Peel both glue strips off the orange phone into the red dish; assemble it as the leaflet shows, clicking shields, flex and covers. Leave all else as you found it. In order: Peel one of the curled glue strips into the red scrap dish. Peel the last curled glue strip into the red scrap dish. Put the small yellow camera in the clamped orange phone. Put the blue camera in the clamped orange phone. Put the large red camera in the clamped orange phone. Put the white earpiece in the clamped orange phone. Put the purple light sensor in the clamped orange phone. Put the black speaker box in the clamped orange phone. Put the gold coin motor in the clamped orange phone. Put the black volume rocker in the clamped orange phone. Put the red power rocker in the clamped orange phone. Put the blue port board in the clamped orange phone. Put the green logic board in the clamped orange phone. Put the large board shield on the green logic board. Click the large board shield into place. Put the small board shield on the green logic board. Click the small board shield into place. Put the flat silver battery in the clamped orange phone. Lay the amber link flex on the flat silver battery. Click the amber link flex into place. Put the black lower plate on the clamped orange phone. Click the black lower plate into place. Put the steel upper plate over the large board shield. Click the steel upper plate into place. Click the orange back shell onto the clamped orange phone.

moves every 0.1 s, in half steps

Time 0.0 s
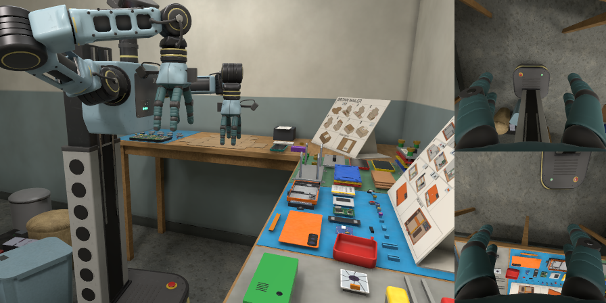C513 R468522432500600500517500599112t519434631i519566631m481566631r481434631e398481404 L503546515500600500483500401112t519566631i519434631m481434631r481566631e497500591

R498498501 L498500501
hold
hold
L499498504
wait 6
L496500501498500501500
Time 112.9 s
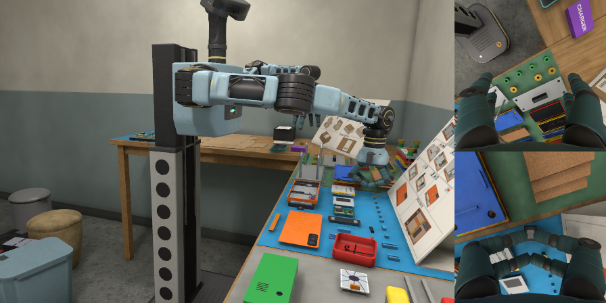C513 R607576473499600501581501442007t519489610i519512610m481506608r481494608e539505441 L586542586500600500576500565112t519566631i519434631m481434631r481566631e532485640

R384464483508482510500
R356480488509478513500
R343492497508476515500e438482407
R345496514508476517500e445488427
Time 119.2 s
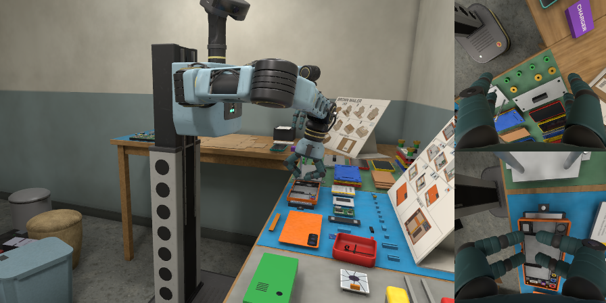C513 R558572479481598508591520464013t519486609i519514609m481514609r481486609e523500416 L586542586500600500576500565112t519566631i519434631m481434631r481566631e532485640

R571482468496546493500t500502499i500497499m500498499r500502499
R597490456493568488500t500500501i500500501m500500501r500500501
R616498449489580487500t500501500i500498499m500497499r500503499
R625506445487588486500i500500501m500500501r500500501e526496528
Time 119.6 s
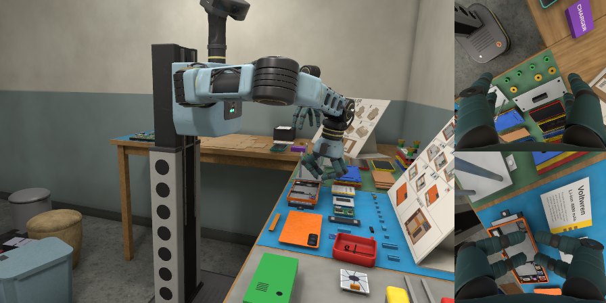C513 R574570473489599509573514433010t519487609i519513609m481513609r481487609e524499417 L586542586500600500576500565112t519566631i519434631m481434631r481566631e532485640

R627510443485590488500
R620512448485584488500r500499500
R606514452486576490500
R590514460488564492500
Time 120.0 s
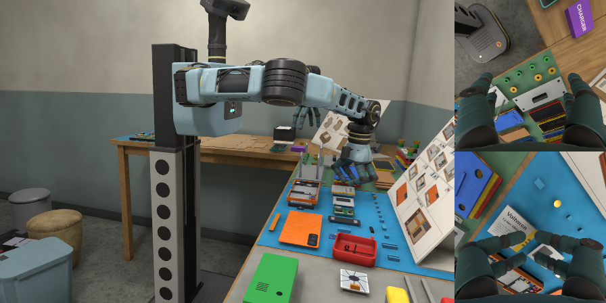C513 R593573465497600505537505407010t519487609i519513610m481513609r481487609e529499424 L586542586500600500576500565112t519566631i519434631m481434631r481566631e532485640

R573514468489552495500
R554514477491536495500
R535516485
R519512491
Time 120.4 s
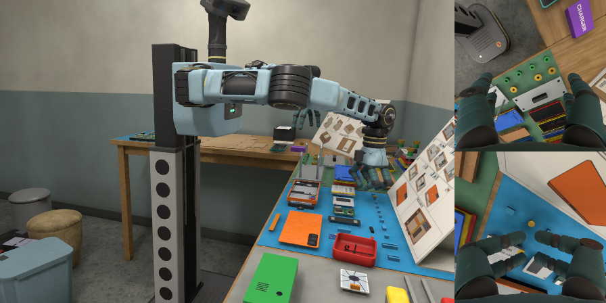C513 R602575461499600501518501402010t519487609i519513610m481513609r481487609e534502430 L586542586500600500576500565112t519566631i519434631m481434631r481566631e532485640

hold
hold
hold
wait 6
R498510499
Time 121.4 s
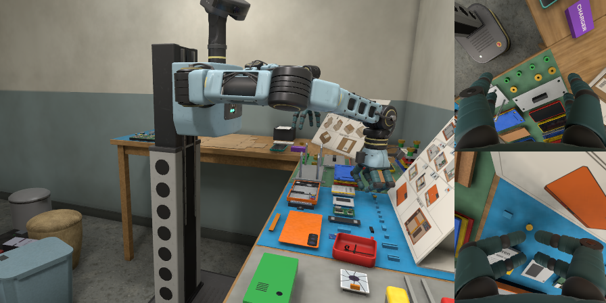C513 R603576461500600500517500402010t519487609i519513610m481513609r481487609e534503431 L586542586500600500576500565112t519566631i519434631m481434631r481566631e532485640

R500520500
R500526500
R500524500
R498518499
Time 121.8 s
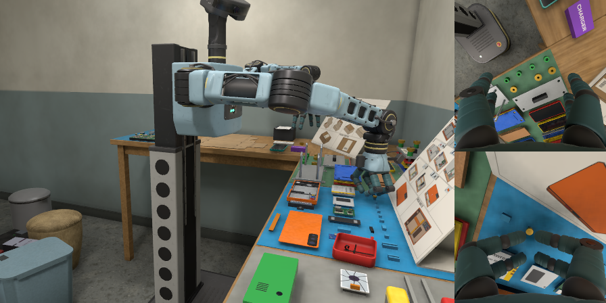C513 R603579461500600500517500402010t519487609i519513610m481513609r481487609e535505432 L586542586500600500576500565112t519566631i519434631m481434631r481566631e532485640

hold
hold
hold
Rt500504500i500495499m500495499r500505500
